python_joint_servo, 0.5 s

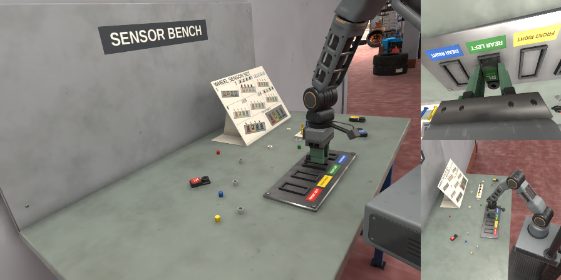R joints 12 42 112 0 26 152, 468 -85 45, 0 0 -100, -28 96 0, 29. Torso joints 545. Base. Camera -29 601 435, 80 -49 -34, -55 -82 -13
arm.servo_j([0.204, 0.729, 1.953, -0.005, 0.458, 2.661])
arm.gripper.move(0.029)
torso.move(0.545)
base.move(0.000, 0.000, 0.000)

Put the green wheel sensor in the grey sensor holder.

arm.servo_j([0.205, 0.762, 1.947, -0.006, 0.431, 2.660])
arm.gripper.move(0.000)
